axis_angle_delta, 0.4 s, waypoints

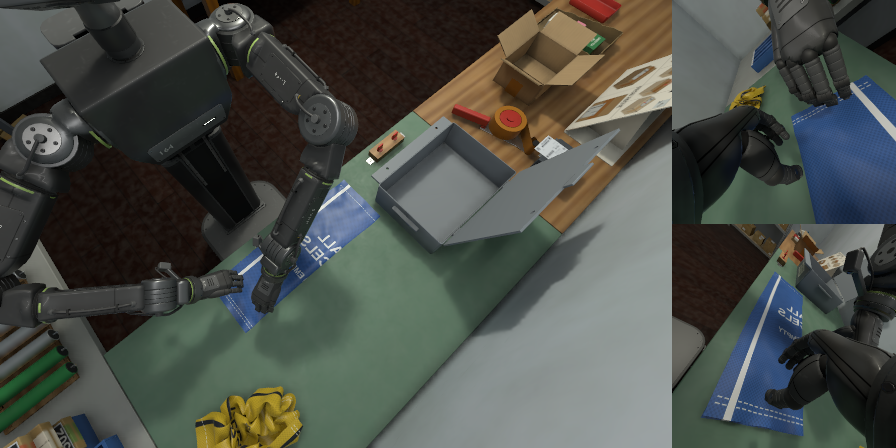R 379 -175 83, 1 0 -100, 27 96 1, 39, tips 13 14 104, 18 65 105, 3 65 105, -10 65 102, -23 67 92. L 475 -108 82, 0 1 -100, -28 96 1, 38, tips 13 -14 104, 18 -65 105, 4 -64 105, -11 -65 102, -23 -67 92. Base. Camera 693 -51 951, -26 23 -94, 67 74 -1

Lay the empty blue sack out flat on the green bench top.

right position: -2.9 1.1 -0.3; rotation: 0.00 0.02 1.00 15.3; thumb: 0.0 0.0 0.0; index: 0.0 0.0 0.0; middle: 0.0 0.0 0.0; ring: 0.0 0.0 0.0; little: 0.0 -0.1 0.0
left position: -0.7 -5.8 -0.3; rotation: -0.03 0.00 -1.00 16.1; gripper: 3.8; thumb: 0.0 0.0 0.1; index: 0.0 0.0 0.0; middle: 0.0 0.1 0.0; little: 0.0 0.0 0.0
base: 0.0 0.0 0.0
